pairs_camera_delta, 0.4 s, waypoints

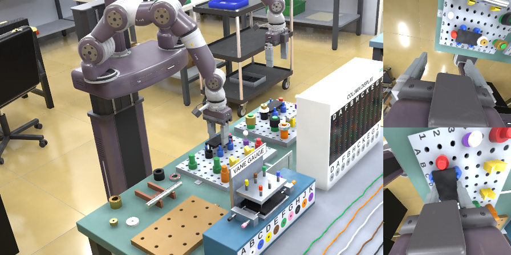R 96 40 1717, 8 90 43, 74 24 -63, 46. L 345 -273 1946, 9 89 46, -67 39 -63, 94. Base. Camera 892, -10 -89 -46

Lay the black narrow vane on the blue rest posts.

R: position x=+1 y=+9 z=+5 rotation rx=+0.1 ry=-0.3 rz=+0.5 grip=-3 | L: position x=+0 y=+0 z=+0 rotation rx=+0.0 ry=+0.0 rz=-0.1 | base forward=+0 left=+0 turn_left=+0.0
